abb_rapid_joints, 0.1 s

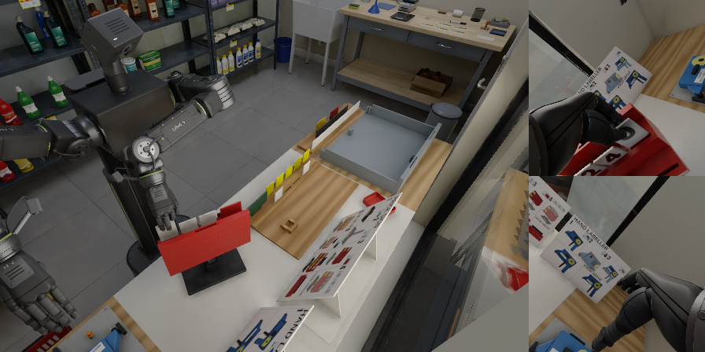R joints -20 127 19 76 125 -57 0, 551 -462 403, 0 0 -100, 100 0 0, 81, tips 13 -10 103, 18 89 104, 3 90 105, -11 90 102, -24 88 86. L joints 112 -7 -97 86 72 -70 78, 479 -202 283, 6 -3 -100, -92 37 -7, 0, tips 12 -33 105, 20 -45 106, 5 -46 105, -8 -36 47, -18 -35 43. Torso joints 761. Base. Camera 970 -412 937, -43 56 -70, 78 62 2
T_ROB_R: MoveAbsJ [-19.6,127.4,19.3,75.9,124.8,-57.1,0.0], vmax, fine, tool0;
T_ROB_R: g_MoveTo 80.6;
T_ROB_R: Set_thumb [12.5,-10.4,103.3];
T_ROB_R: Set_index [17.7,89.0,104.3];
T_ROB_R: Set_middle [3.3,89.6,105.3];
T_ROB_R: Set_ring [-10.5,89.9,102.2];
T_ROB_R: Set_little [-23.7,87.9,85.8];
T_ROB_L: MoveAbsJ [111.7,-6.9,-96.8,85.5,72.0,-69.7,77.9], vmax, fine, tool0;
T_ROB_L: g_MoveTo 0.0;
T_ROB_L: Set_thumb [12.4,-33.4,104.8];
T_ROB_L: Set_index [19.9,-45.3,105.7];
T_ROB_L: Set_middle [5.5,-45.9,105.2];
T_ROB_L: Set_ring [-8.4,-36.0,47.2];
T_ROB_L: Set_little [-18.2,-35.5,42.9];
Set_torso [760.7];
Set_base [0.0,0.0,0.0];

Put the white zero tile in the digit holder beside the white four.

T_ROB_L: MoveAbsJ [111.1,-7.0,-97.4,85.9,71.3,-69.4,78.5], vmax, fine, tool0;
T_ROB_L: Set_thumb [14.2,-44.6,100.9];
T_ROB_L: Set_index [19.1,-39.9,103.6];
T_ROB_L: Set_middle [4.9,-40.3,102.5];
T_ROB_L: Set_ring [-8.6,-35.3,46.8];
T_ROB_L: Set_little [-18.0,-35.5,43.0];
